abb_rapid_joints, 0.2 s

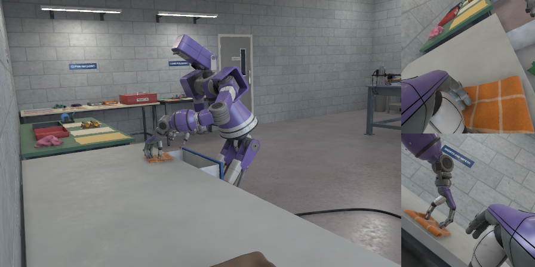R joints 4 31 -55 133 -78 -50 76, 319 -22 847, 69 15 -71, 69 15 71, 67, tips 15 6 124, 21 88 126, 4 88 125, -13 89 122. L joints 85 47 -74 96 -97 48 154, 512 108 817, 1 -1 -100, -40 92 -1, 44, tips 15 -17 125, 21 -76 125, 4 -76 125, -12 -78 122. Torso joints 415. Base. Camera 1126 1773 1257, -47 -86 -18, -87 48 -5
T_ROB_R: MoveAbsJ [4.3,31.2,-55.2,133.3,-77.8,-50.1,76.1], vmax, fine, tool0;
T_ROB_R: g_MoveTo 67.1;
T_ROB_R: Set_thumb [15.0,5.7,124.4];
T_ROB_R: Set_index [21.4,88.0,125.6];
T_ROB_R: Set_middle [3.5,87.6,125.3];
T_ROB_R: Set_ring [-13.0,88.6,121.7];
T_ROB_L: MoveAbsJ [84.5,46.9,-74.4,95.6,-97.2,48.0,153.6], vmax, fine, tool0;
T_ROB_L: g_MoveTo 44.4;
T_ROB_L: Set_thumb [14.8,-17.0,124.6];
T_ROB_L: Set_index [20.9,-76.4,125.4];
T_ROB_L: Set_middle [4.0,-76.4,125.3];
T_ROB_L: Set_ring [-12.4,-77.5,121.7];
Set_torso [414.8];
Set_base [0.0,0.0,0.0];

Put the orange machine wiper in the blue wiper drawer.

T_ROB_R: MoveAbsJ [4.3,31.1,-55.2,133.3,-77.7,-50.1,76.0], vmax, fine, tool0;
T_ROB_R: g_MoveTo 67.2;
T_ROB_R: Set_thumb [15.1,5.9,124.4];
T_ROB_R: Set_index [21.4,87.7,125.6];
T_ROB_R: Set_middle [3.6,87.0,125.3];
T_ROB_R: Set_ring [-13.0,88.4,121.7];
T_ROB_L: MoveAbsJ [83.8,46.9,-75.2,99.4,-105.9,46.4,166.4], vmax, fine, tool0;
T_ROB_L: g_MoveTo 45.1;
T_ROB_L: Set_thumb [15.4,-17.3,124.7];
T_ROB_L: Set_index [20.9,-76.4,124.5];
T_ROB_L: Set_middle [4.0,-77.8,126.3];
T_ROB_L: Set_ring [-12.4,-78.1,121.7];
